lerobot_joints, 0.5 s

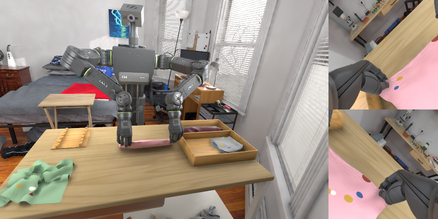R joints 96 20 -124 88 67 -51 82, 567 -64 62, -19 0 -98, 98 0 -19, 0, tips 13 41 101, 19 47 105, 4 47 105, -11 42 103, -23 43 92. L joints 91 35 -116 93 62 -54 72, 568 148 63, -19 1 -98, -98 0 19, 0, tips 15 -37 103, 18 -48 107, 4 -44 105, -11 -39 102, -23 -40 92. Torso joints 726. Base. Camera 1227 -100 499, -89 27 -37, 25 96 8
{"right_j1.pos": 96.2, "right_j2.pos": 19.8, "right_j3.pos": -123.6, "right_j4.pos": 88.1, "right_j5.pos": 67.2, "right_j6.pos": -51.1, "right_j7.pos": 82.2, "right_grip.pos": 0, "right_thumb_x.pos": 13.1, "right_thumb_y.pos": 40.6, "right_thumb_z.pos": 101.3, "right_index_x.pos": 19.0, "right_index_y.pos": 47.0, "right_index_z.pos": 105.0, "right_middle_x.pos": 4.3, "right_middle_y.pos": 46.8, "right_middle_z.pos": 104.9, "right_ring_x.pos": -10.6, "right_ring_y.pos": 41.7, "right_ring_z.pos": 102.5, "right_little_x.pos": -23.2, "right_little_y.pos": 43.1, "right_little_z.pos": 92.2, "left_j1.pos": 91.2, "left_j2.pos": 35.3, "left_j3.pos": -115.6, "left_j4.pos": 93.0, "left_j5.pos": 61.8, "left_j6.pos": -53.9, "left_j7.pos": 71.8, "left_grip.pos": 0, "left_thumb_x.pos": 14.6, "left_thumb_y.pos": -37.1, "left_thumb_z.pos": 103.2, "left_index_x.pos": 18.0, "left_index_y.pos": -48.3, "left_index_z.pos": 106.5, "left_middle_x.pos": 4.4, "left_middle_y.pos": -43.8, "left_middle_z.pos": 105.4, "left_ring_x.pos": -10.9, "left_ring_y.pos": -38.7, "left_ring_z.pos": 102.3, "left_little_x.pos": -23.4, "left_little_y.pos": -40.1, "left_little_z.pos": 91.9, "t1.pos": 726.2, "forward.pos": 0.0, "left.pos": 0.0, "turn_left.pos": 0.0}

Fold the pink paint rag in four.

{"right_j1.pos": 91.1, "right_j2.pos": 16.9, "right_j3.pos": -121.7, "right_j4.pos": 77.1, "right_j5.pos": 73.8, "right_j6.pos": -49.9, "right_j7.pos": 72.0, "right_grip.pos": 0, "right_thumb_x.pos": 18.6, "right_thumb_y.pos": 68.5, "right_thumb_z.pos": 81.0, "right_index_x.pos": 15.9, "right_index_y.pos": 26.0, "right_index_z.pos": 93.9, "right_middle_x.pos": 3.6, "right_middle_y.pos": 35.8, "right_middle_z.pos": 99.2, "right_ring_x.pos": -10.6, "right_ring_y.pos": 42.4, "right_ring_z.pos": 102.5, "right_little_x.pos": -23.1, "right_little_y.pos": 43.9, "right_little_z.pos": 92.2, "left_j1.pos": 88.0, "left_j2.pos": 31.0, "left_j3.pos": -115.4, "left_j4.pos": 82.4, "left_j5.pos": 68.8, "left_j6.pos": -51.4, "left_j7.pos": 63.9, "left_grip.pos": 0, "left_thumb_x.pos": 18.8, "left_thumb_y.pos": -71.7, "left_thumb_z.pos": 79.8, "left_index_x.pos": 15.7, "left_index_y.pos": -21.9, "left_index_z.pos": 93.1, "left_middle_x.pos": 4.1, "left_middle_y.pos": -32.4, "left_middle_z.pos": 98.8, "left_ring_x.pos": -10.9, "left_ring_y.pos": -38.6, "left_ring_z.pos": 102.3, "left_little_x.pos": -23.3, "left_little_y.pos": -40.1, "left_little_z.pos": 91.9, "t1.pos": 729.5, "forward.pos": 0.0, "left.pos": 0.0, "turn_left.pos": 0.0}
